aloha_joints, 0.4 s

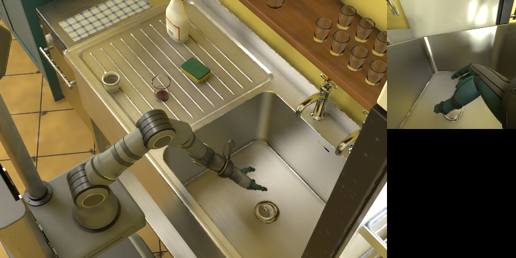R joints 14 47 6 109 59 -50 39, 564 -185 805, 79 -15 -60, -19 -98 -1, 48, tips 13 -2 104, 13 81 106, 6 37 62. Torso joints 502. Camera -120 -744 2275, 35 47 -81, 81 -59 1
[0.236, 0.822, 0.107, 1.896, 1.037, -0.864, 0.686, 0.60, 0.013, -0.002, 0.104, 0.013, 0.081, 0.106, 0.006, 0.037, 0.062, 0.502]

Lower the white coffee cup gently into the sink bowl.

[0.161, 0.438, 0.187, 2.155, 1.177, -0.825, 0.526, 0.60, 0.013, -0.002, 0.104, 0.013, 0.081, 0.106, 0.006, 0.036, 0.062, 0.502]
